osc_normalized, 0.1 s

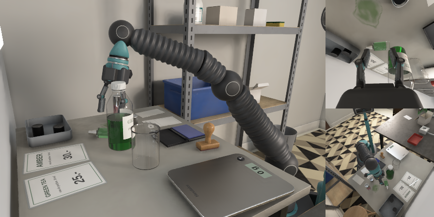R 642 297 82, 10 23 -97, -99 -1 -11, 53. Camera 310 950 317, 23 -92 -30, -97 -25 1

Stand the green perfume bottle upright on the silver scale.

[0.001, 0.023, -0.006, -0.046, -0.077, 0.303, -0.10]
